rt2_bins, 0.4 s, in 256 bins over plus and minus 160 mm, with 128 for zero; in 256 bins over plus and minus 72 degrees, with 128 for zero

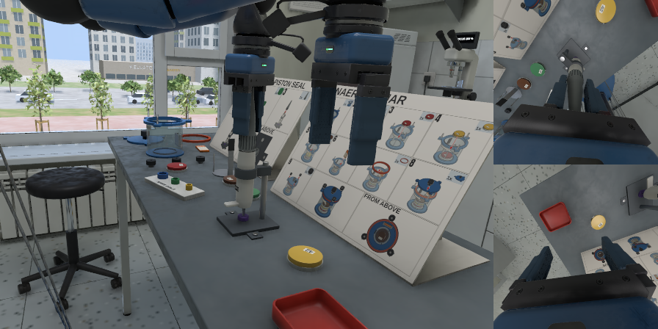R 616 -318 216, 0 0 -100, 0 100 0, 94. L 560 -86 195, 0 0 -100, -69 -72 0, 35. Base. Camera 403 -701 304, 24 93 -27, 97 -24 5

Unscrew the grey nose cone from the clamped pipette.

0 128 128 128 128 128 128 0 128 129 129 128 128 120 160 128 128 128
